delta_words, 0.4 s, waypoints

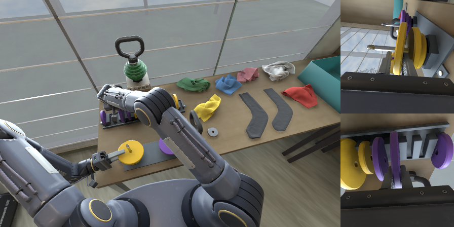R -286 649 519, -11 91 39, -97 0 -25, 14. L -225 670 262, 91 1 42, -1 100 -1, 24. Base. Camera 756, 0 80 60, 100 0 0

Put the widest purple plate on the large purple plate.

R right 4 up 24 near 16 tipaway 0 close 14 L right 1 up 1 away 1 tipright 1 close 2 B500500500
